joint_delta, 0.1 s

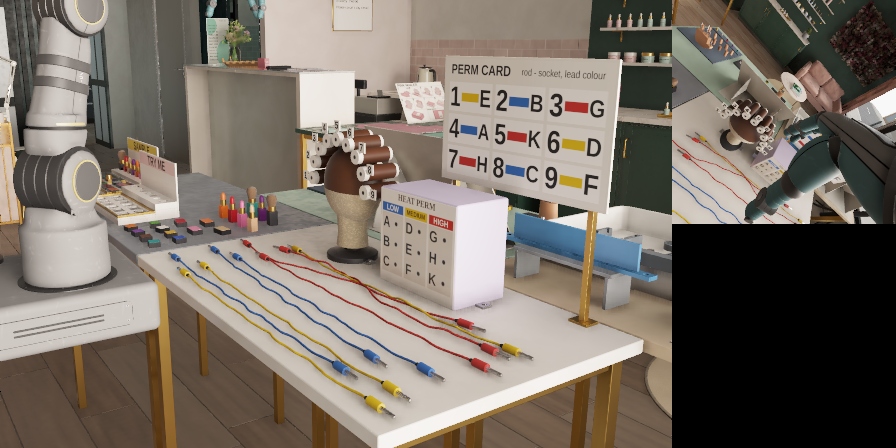R joints -40 5 -13 54 -15 87 24, 432 162 538, 0 0 -100, 100 0 0, 81, tips 13 -10 103, 18 89 104, 3 90 105. Torso joints 579. Base. Camera -139 -1154 486, 50 83 -25, 86 -52 0

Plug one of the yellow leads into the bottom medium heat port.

R500501500499500500501500 B512453512
